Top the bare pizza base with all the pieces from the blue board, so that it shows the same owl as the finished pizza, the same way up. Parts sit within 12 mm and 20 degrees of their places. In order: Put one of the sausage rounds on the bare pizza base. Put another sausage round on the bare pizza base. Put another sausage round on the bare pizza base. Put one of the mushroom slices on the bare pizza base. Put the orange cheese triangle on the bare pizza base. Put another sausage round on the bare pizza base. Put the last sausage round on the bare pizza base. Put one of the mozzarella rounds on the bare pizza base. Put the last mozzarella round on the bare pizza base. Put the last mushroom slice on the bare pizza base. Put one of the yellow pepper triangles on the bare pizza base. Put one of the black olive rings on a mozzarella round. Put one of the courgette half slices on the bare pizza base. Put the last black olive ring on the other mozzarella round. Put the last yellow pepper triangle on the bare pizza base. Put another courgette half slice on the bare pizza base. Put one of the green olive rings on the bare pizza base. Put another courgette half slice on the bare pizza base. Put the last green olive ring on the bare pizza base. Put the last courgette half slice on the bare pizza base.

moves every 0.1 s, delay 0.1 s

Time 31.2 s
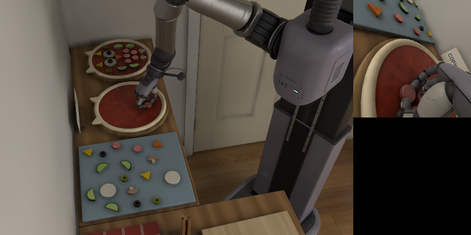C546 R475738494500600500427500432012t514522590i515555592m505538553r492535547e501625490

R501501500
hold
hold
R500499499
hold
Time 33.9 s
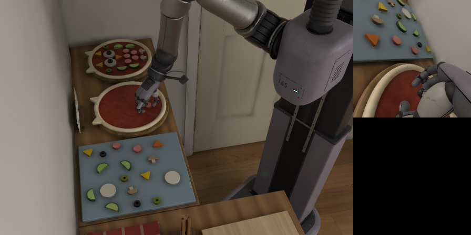C546 R477730476500600500427500432018t514518590i514561592m505537562r492534556e510616476

R512499421499499500500
R511500425
R510502433499498500500
R508506447
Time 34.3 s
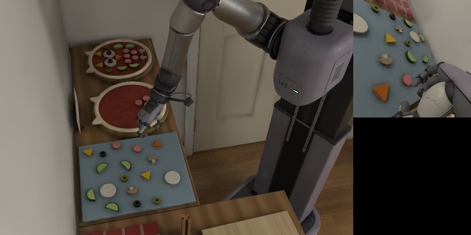C546 R481731447500600500428500431018t514518590i514561592m505537562r492534556e518616461

R506510461
R504509477
R503506489
hold
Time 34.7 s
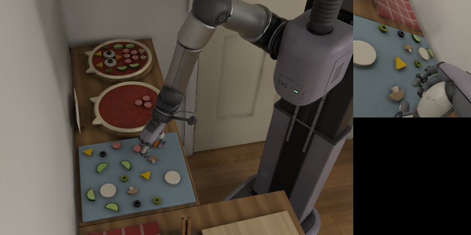C546 R483733437500600500429500430018t514518590i514561592m505537562r492534556e521620454

hold
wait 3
R501500501
hold
hold
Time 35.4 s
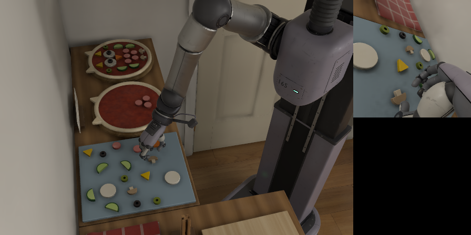C546 R483734437500600500429500430018t514518590i514561592m505537562r492534556e521620454

hold
R501505500500501500500
R501512500
R501517499501502500500
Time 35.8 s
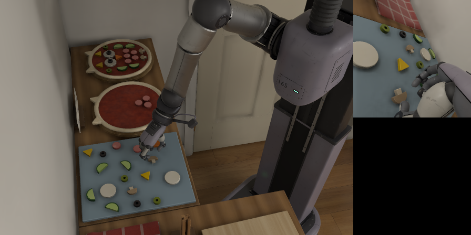C546 R483735437500600500428500431018t514518590i514561592m505537562r492534556e520621453

R500517499
R500514499
R501509500
R501505500
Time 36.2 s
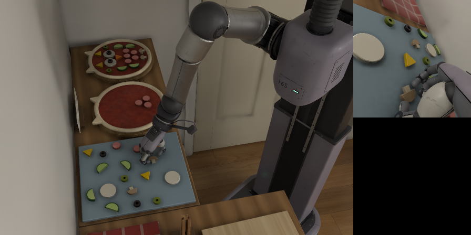C546 R483741437500600501427501431018t514518590i514561592m505537562r492534556e519626451

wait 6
Ri500501499
hold
Ri500501500
hold
hold
Rt500505500i500496500
R501500499
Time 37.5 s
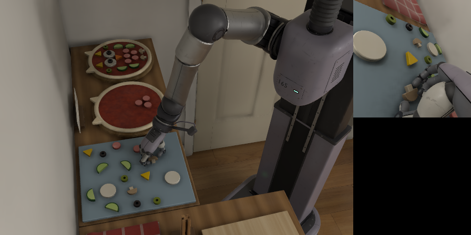C546 R483741437500600500427500431019t514518590i514561591m505537562r492534556e519627450

Ri501495500
Rt500502500i500496500
Ri500496500
Rt500502500i500496500
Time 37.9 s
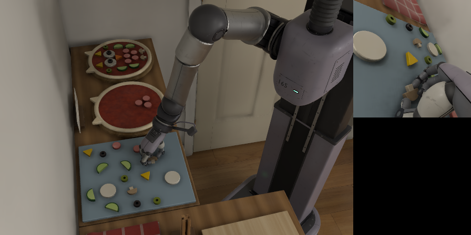C546 R483741437500600500427500431011t514522590i515555591m505537562r492534556e519627450

Rt500499500i500499500
Rt500502499i500497499m500500498r500500498
Rt500504498i501496498m500500497
Rr500500497
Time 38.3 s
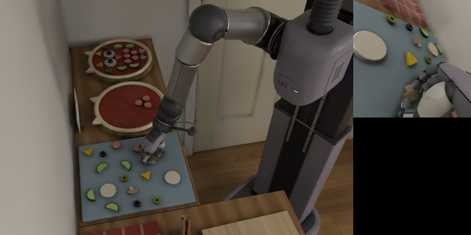C546 R483742437500600500427500431009t514523590i515554591m505537560r492534554e519627450

R501498500t501505498i501495498m500500497
R501496500t501505499r500500498
R501493500i501494498m500500497r500500498e505495499
R501489500r500500498
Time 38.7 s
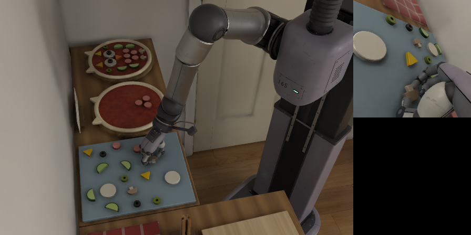C546 R483741437500600500427501431008t515524590i515553591m505537557r492534551e519626451

R501485505500497501500
R501481514500491501500t500505498m500500498r500500498
R500480531500480500500
R499479549500469500500
